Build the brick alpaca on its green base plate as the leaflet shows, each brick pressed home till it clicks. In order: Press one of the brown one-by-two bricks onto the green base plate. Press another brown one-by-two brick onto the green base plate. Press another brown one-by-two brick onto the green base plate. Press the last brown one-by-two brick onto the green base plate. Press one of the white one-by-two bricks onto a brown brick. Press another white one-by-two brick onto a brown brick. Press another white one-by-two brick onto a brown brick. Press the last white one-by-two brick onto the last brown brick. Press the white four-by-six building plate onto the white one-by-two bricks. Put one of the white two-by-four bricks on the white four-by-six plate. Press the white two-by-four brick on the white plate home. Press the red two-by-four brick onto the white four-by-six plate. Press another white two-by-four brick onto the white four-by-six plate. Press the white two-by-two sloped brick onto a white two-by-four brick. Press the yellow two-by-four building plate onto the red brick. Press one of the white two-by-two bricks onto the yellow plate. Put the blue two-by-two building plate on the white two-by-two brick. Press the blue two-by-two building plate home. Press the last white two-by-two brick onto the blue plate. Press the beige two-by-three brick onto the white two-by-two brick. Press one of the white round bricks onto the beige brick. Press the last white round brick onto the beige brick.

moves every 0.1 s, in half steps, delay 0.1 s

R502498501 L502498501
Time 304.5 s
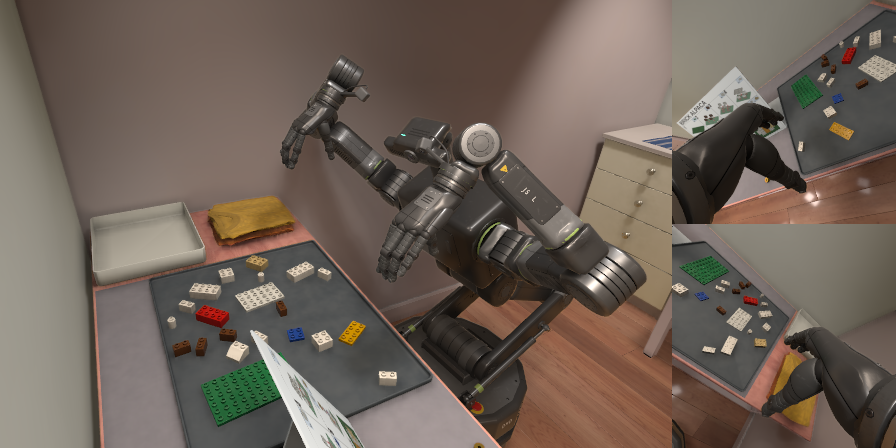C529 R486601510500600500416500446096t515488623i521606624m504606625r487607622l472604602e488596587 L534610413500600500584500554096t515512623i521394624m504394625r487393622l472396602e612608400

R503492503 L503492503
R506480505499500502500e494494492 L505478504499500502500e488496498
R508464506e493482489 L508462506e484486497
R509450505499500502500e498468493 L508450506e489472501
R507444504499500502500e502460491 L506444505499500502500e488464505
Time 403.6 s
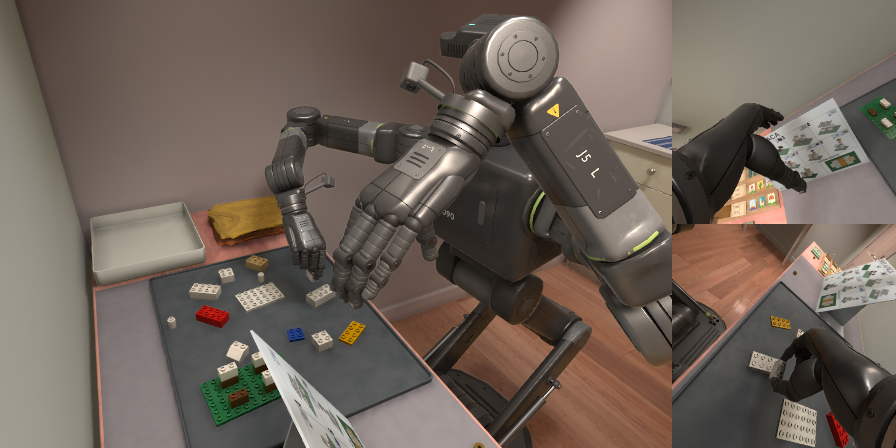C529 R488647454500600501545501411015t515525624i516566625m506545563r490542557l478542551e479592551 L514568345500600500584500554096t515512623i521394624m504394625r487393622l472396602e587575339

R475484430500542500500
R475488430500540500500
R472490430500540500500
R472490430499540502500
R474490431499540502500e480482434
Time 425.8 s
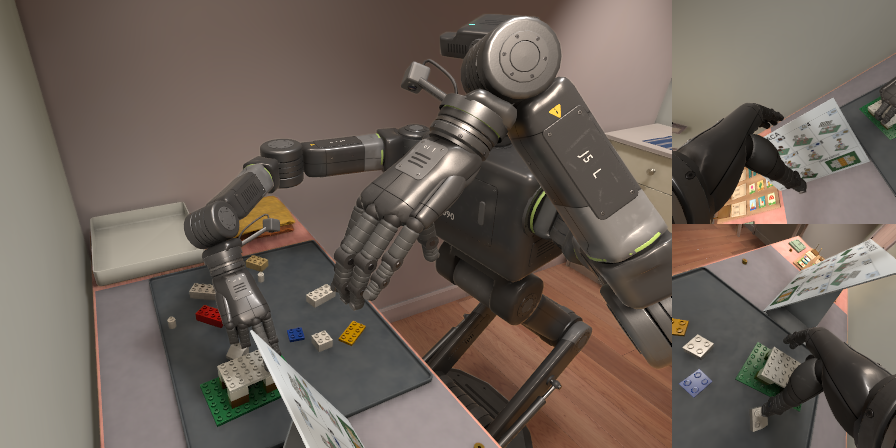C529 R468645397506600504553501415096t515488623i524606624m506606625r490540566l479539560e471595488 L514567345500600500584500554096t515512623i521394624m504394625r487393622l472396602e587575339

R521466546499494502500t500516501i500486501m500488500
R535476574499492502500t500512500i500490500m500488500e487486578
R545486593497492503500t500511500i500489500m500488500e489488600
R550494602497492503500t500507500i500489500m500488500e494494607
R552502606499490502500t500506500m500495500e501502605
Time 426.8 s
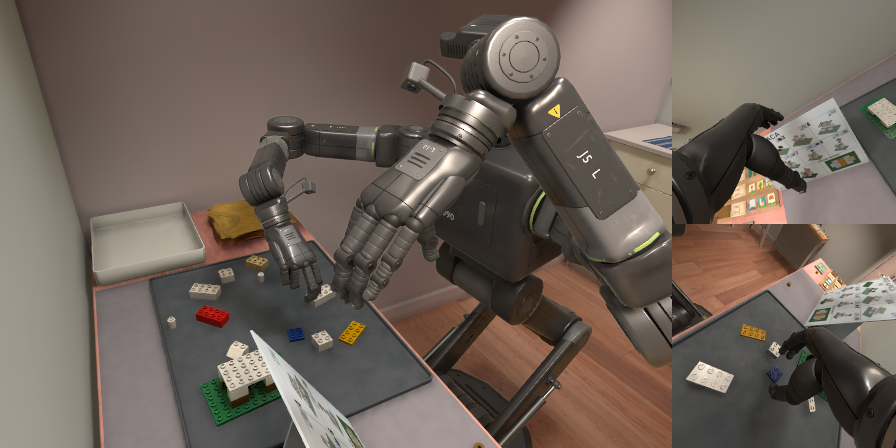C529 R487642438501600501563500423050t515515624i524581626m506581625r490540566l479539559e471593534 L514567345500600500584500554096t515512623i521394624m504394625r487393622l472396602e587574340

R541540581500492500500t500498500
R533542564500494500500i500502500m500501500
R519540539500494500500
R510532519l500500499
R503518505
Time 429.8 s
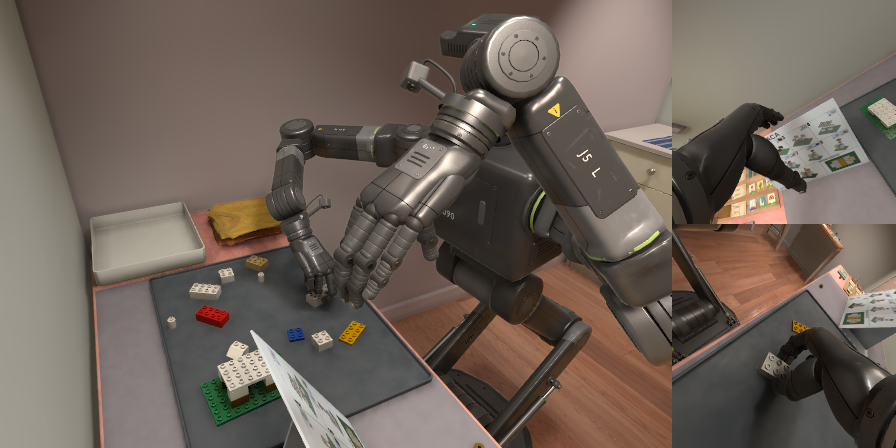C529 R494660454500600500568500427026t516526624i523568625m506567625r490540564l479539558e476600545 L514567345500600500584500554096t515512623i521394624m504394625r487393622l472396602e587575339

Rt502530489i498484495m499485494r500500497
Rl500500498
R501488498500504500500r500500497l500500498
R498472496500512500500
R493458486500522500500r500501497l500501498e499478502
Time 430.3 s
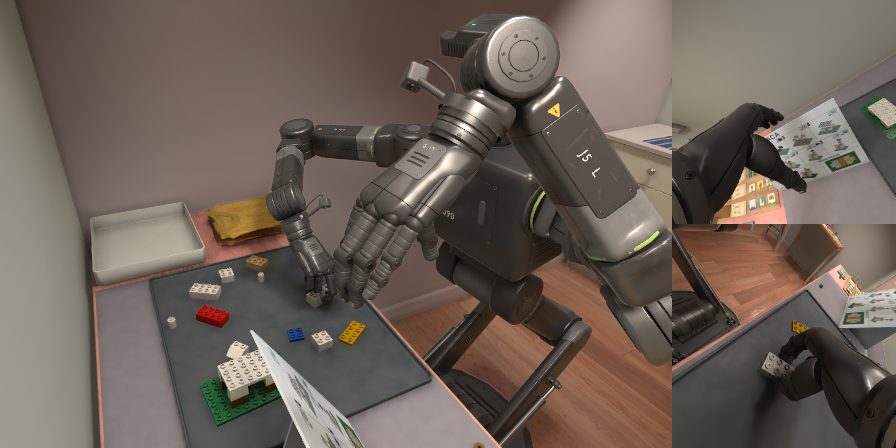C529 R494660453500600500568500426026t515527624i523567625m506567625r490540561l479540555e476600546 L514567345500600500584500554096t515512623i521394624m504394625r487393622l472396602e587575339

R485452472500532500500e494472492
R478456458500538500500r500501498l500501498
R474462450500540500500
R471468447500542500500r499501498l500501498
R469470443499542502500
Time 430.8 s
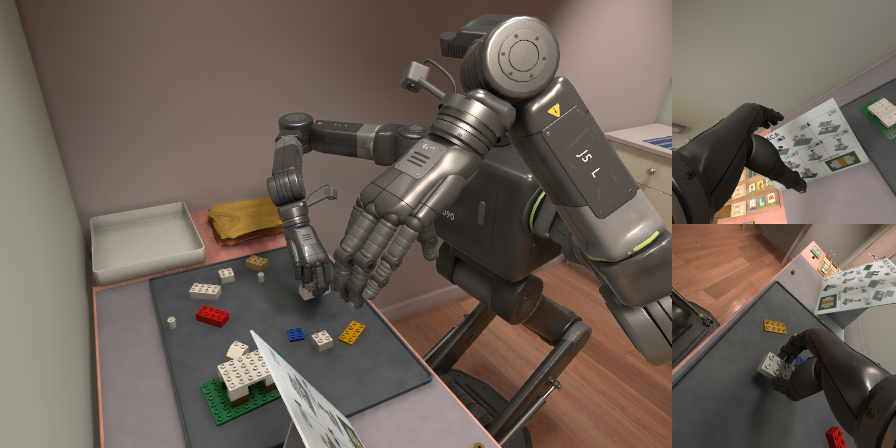C529 R489649444500600500543500410026t515527624i523567625m506567625r490541557l478541552e474594541 L514567345500600500584500554096t515512623i521394624m504394625r487393622l472396602e587575339

R469474443499542502500
R469478443499542502500
R469482443498542499500
R469482443498542499500
R469482443500540500500
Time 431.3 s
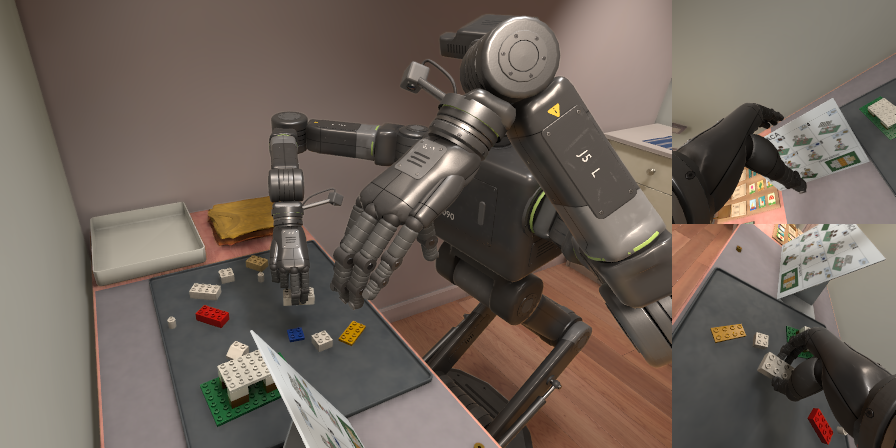C529 R481644429500600500508500400026t515527624i523567625m506567625r490542556l478542551e470591530 L514567345500600500584500554096t515512623i521394624m504394625r487393622l472396602e587575339

R468484442499540502500e488482440
R468486439499542502500
R468488442499542502500
R468488442499542502500
R468488442499542502500
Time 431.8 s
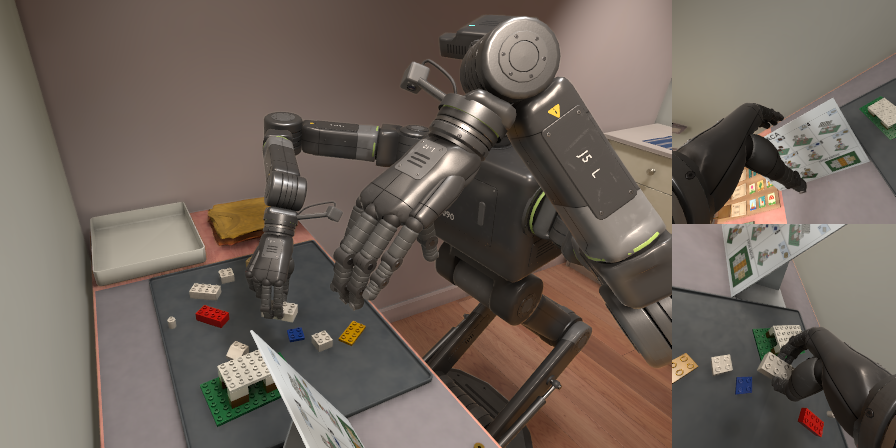C529 R473641414500600500473500404026t515527624i523567625m506567625r490542556l478542551e468587515 L514568345500600500584500554096t515512623i521394624m504394625r487393622l472396602e587575339

R469490440500542500500
R468492442500542500500
R468494442499542502500e506492424
R468498442499540502500e510492422
R468500442499540502500
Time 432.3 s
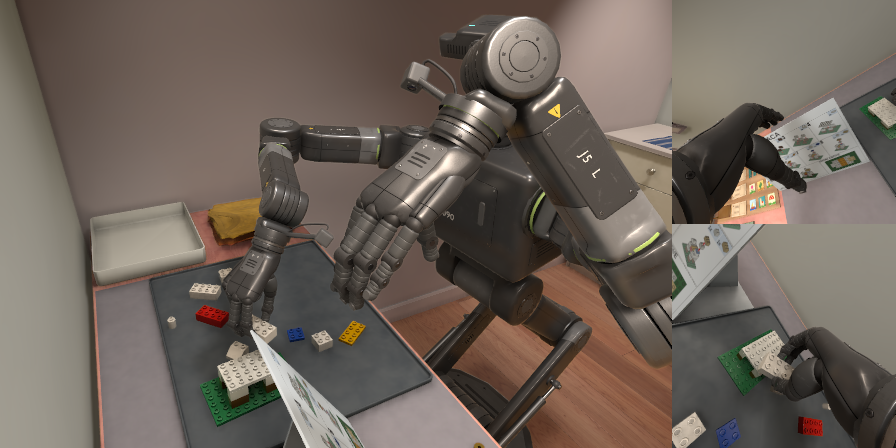C529 R465639399500600500440500420026t515527624i523567625m506567625r490542556l478542551e469586496 L514567345500600500584500554096t515512623i521394624m504394625r487393622l472396602e587575339

R468504442499542502500
R470512449499538502500
R476520460500534500500
R485522474500524500500
R493518489499512502500
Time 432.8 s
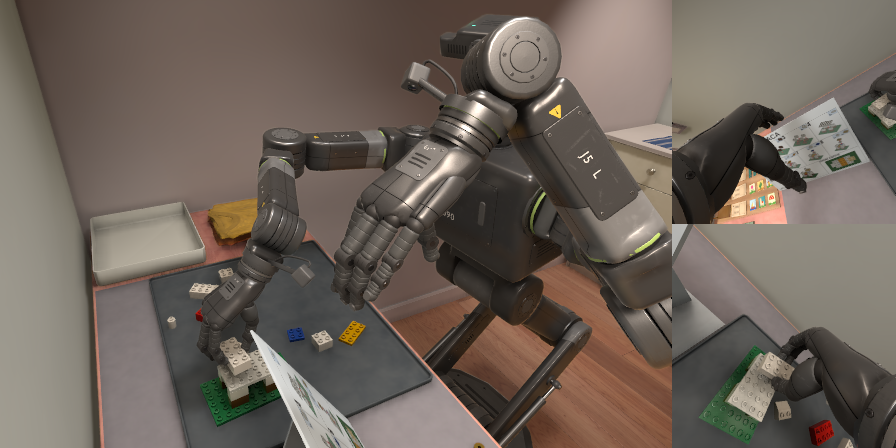C529 R458643386500600500418500443026t515527624i523567625m506567625r490542556l478542551e474588479 L514568344500600500584500554096t515512623i521394624m504394625r487393622l472396602e587575339

R498510499
R500504503
R500502503500500500500
hold
hold
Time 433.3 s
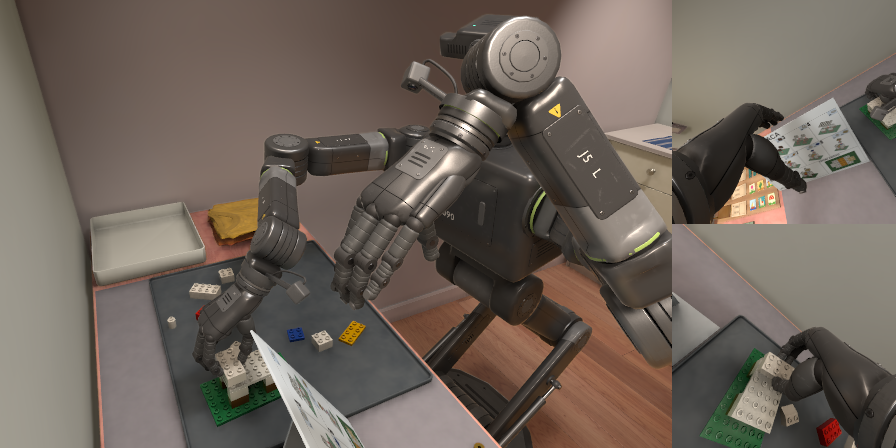C529 R458645385499600500416499446026t515527624i523567625m506567625r490542556l478542551e474589478 L514567345500600500584500554096t515512623i521394624m504394625r487393622l472396602e587575339

hold
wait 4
R502496504t501529489i499484496r500501500
hold
hold
hold
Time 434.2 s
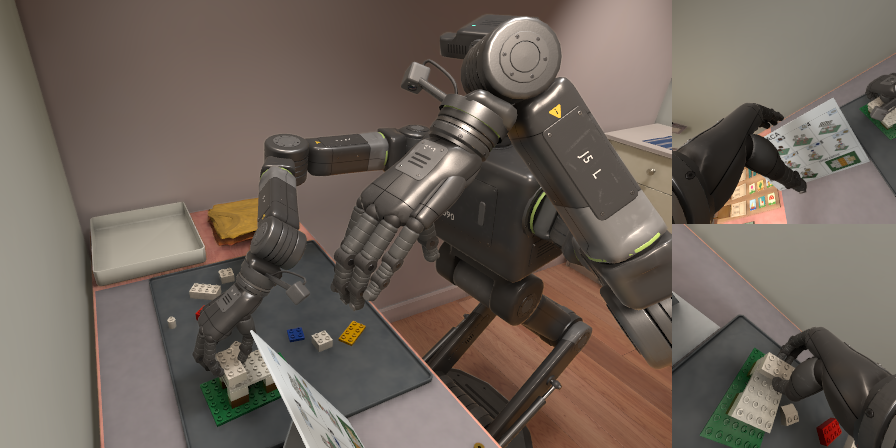C529 R458645385499600500416499446025t513527624i524567625m506567625r490542556l478542551e474589478 L514568345500600500584500554096t515512623i521394624m504394625r487393622l472396602e587575339

R499502504498500499500
R501506506497502497500
R501508506t504530489i498486495
R502506504
R502504501
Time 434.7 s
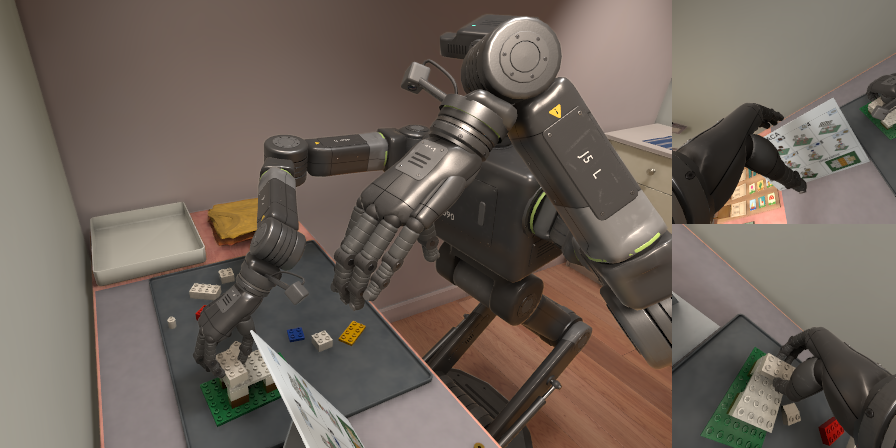C529 R458646385500600498416499446025t513526624i524566625m506567625r490543556l478542551e474590479 L514568345500600500584500554096t515512623i521394624m504394625r487393622l472396602e587575339

R502506501
R502510501t505530489
R500514503
R500520503
R500524503e501506496
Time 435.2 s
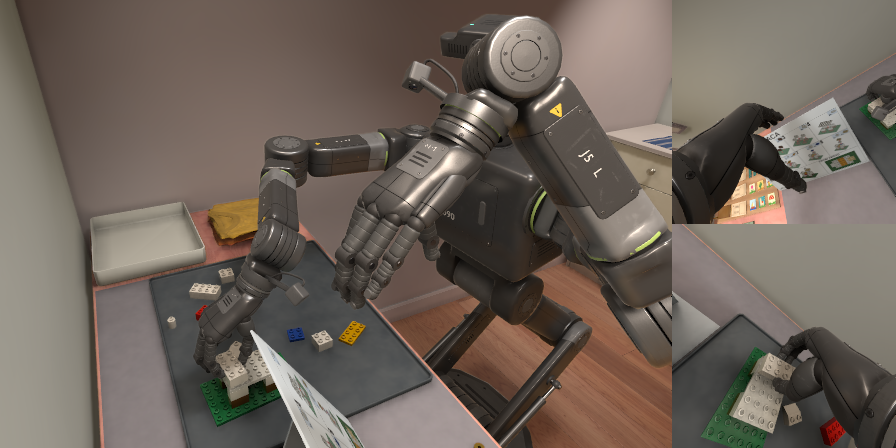C529 R458647385500600498416499446025t513526624i523566625m506567625r490543556l478542551e474591479 L515567345500600500584500554096t515512623i521394624m504394625r487393622l472396602e587575339

R500528503
R500532503
R502536504
R502540504
R502540504
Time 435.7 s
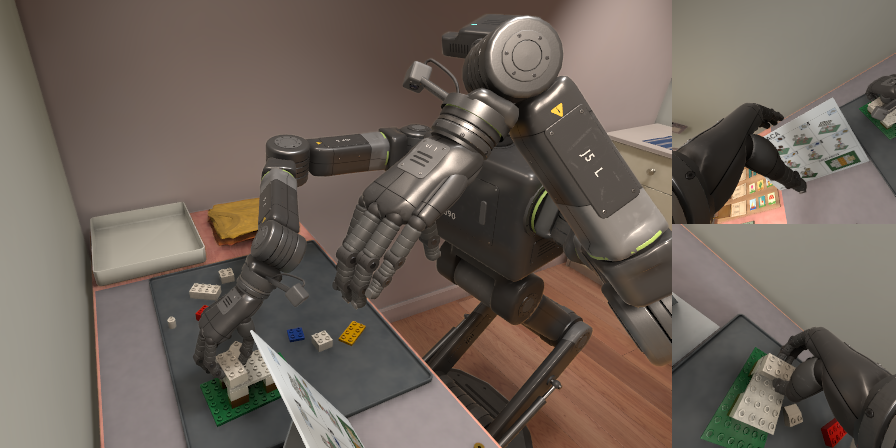C529 R458647385499600497415498447025t513526624i523565624m506566624r490543556l478542551e474591479 L515567345500600500584500554096t515512623i521394624m504394625r487393622l472396602e587575339

hold
hold
R502518504
R502500504
R503494503503504500500
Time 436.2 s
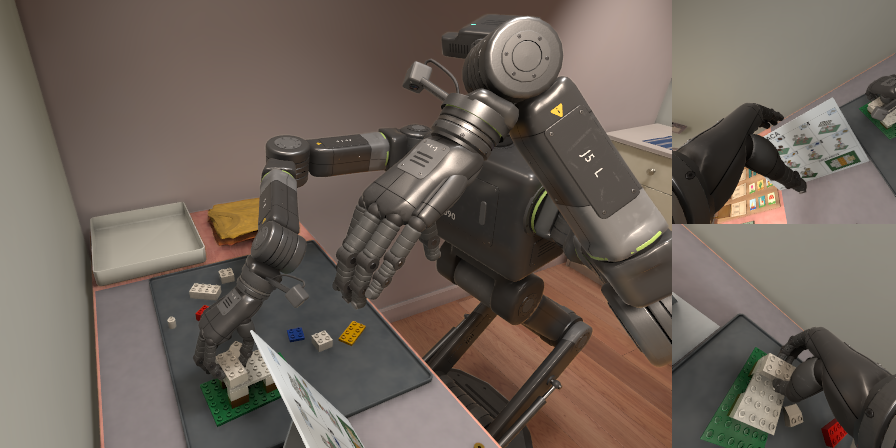C529 R457647385500600498416499446025t513525624i523565624m506566624r490543556l478542551e474591479 L514568345500600500584500554096t515512623i521394624m504394625r487393622l472396602e587575339

R503492503500508500500
R506492502500510500500
R503492503500508500500
R502496501
R500500503
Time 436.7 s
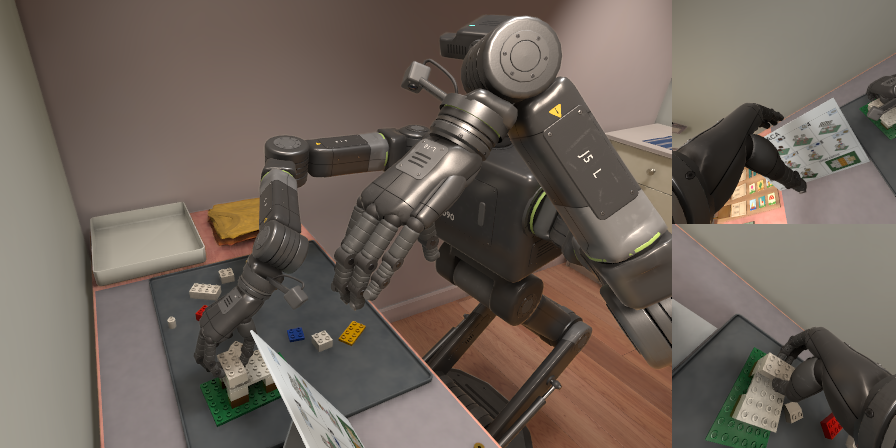C529 R458646385500600499412499452026t514525624i523566625m506566624r490543556l478542551e475590477 L515567345500600500584500554096t515512623i521394624m504394625r487393622l472396602e587575339

R502504501
R500506503
R500508503
R500512503
R500516503
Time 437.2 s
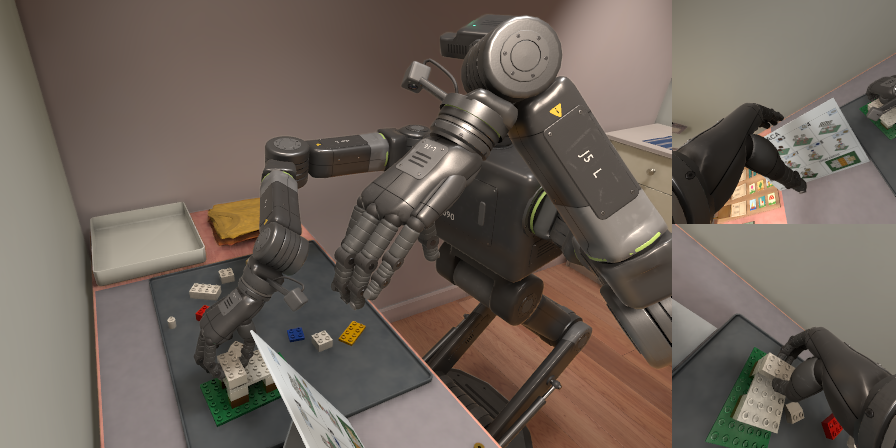C529 R458647385500600498412499452026t514525624i523566624m506566624r490543556l478542551e475591477 L515567345500600500584500554096t515512623i521394624m504394625r487393622l472396602e587575339

R500520503
R500524503
R500528503
R500532503
R502536504
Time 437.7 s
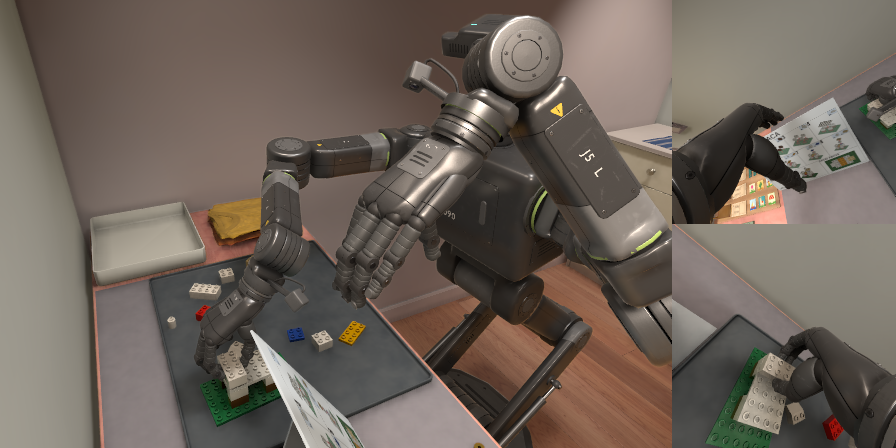C529 R458648385499600498412498452025t513525624i523565624m506566623r490543556l478542551e475591477 L515567345500600500584500554096t515512623i521394624m504394625r487393622l472396602e587575340

hold
R502536504
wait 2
R501516506e500498500
R501498506
R499492504501498498500
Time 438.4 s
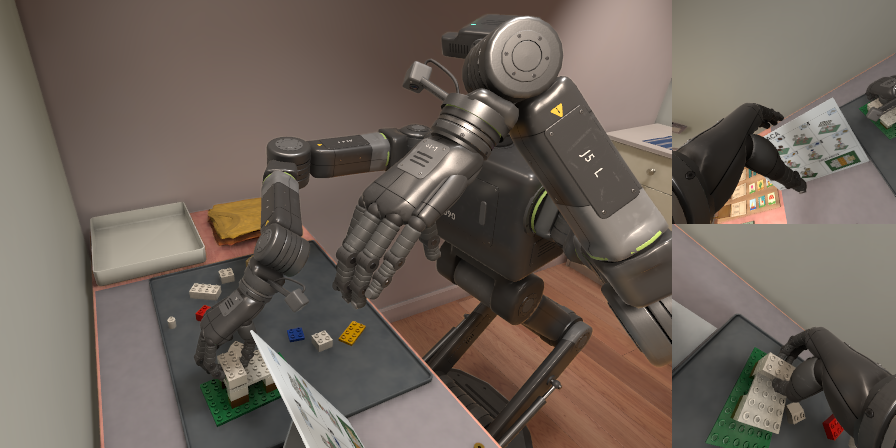C529 R458648385500600498412499452025t514525624i523565624m506566624r490543556l478542551e475590477 L514568345500600500584500554096t515512623i521394624m504394625r487393622l472396602e587575339

R500490503
R502492504500496500500
R502492504
R500498503
hold
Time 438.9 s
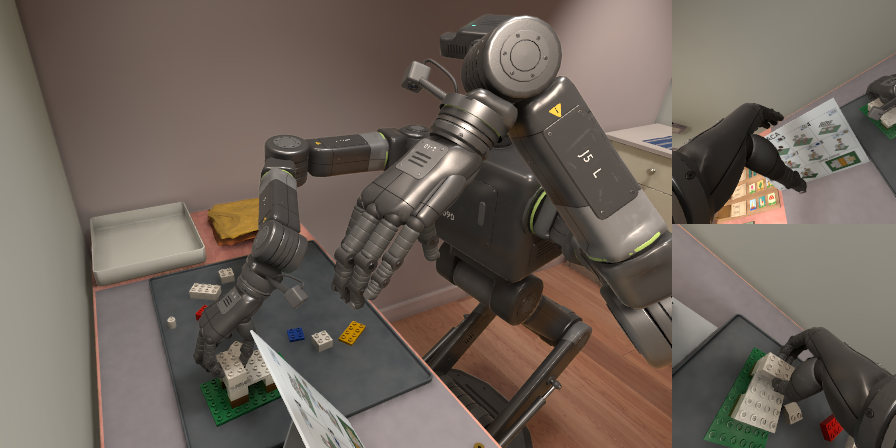C529 R458646385500600499414499450026t514525624i523566625m506566624r490543556l478542551e474590478 L514567345500600500584500554096t515512623i521394624m504394625r487393622l472396602e587575339

R500504503
R500506503
R500508503
R500510503
R500512503
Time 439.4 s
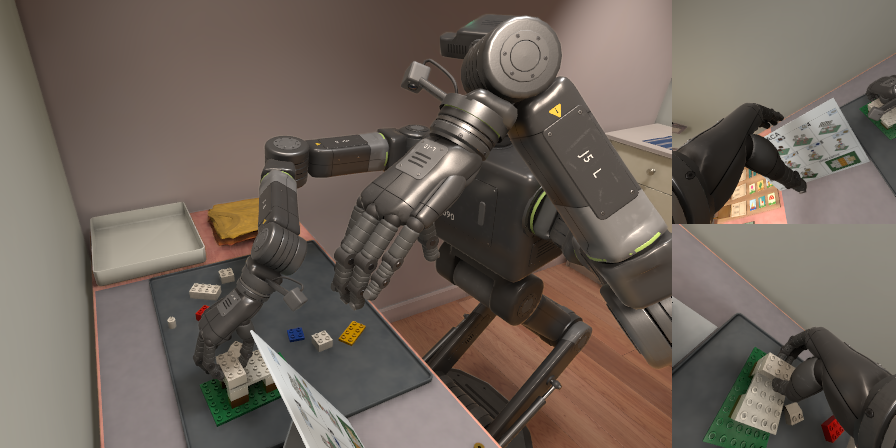C529 R457648385500600499414499450026t514525624i523566625m506566624r490543556l478542551e475590478 L515567345500600500584500554096t515512623i521394624m504394625r487393622l472396602e587575339

R500516503
R500522503
R500526503
R502530504
R502532504
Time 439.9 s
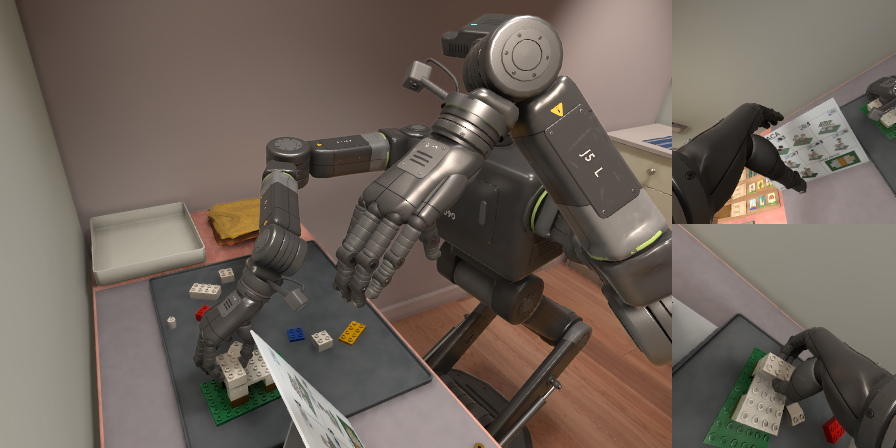C529 R457649385499600498414498450025t513525624i523565624m506566624r490543556l478542551e475591477 L515567345500600500584500554096t515512623i521394624m504394625r487393622l472396602e587575340

R502530504
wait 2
R502532504
hold
R502536504
R500540503
R502542504
R501546506501498498500
hold
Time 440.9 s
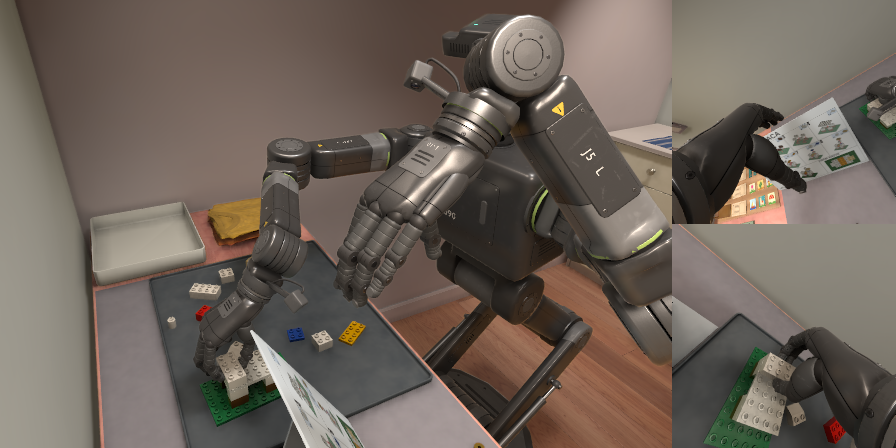C529 R458649385499600498413499450025t513525624i523566624m506566624r490543556l478542551e475592477 L515567345500600500584500554096t515512623i521394624m504394625r487393622l472396602e587575340

hold
R500538503t504524493i499490497m500490497
R500530503t501508498i500496499m500497499
R502522504t500499500i500501500m500501500
R502514504t500499500e500498500
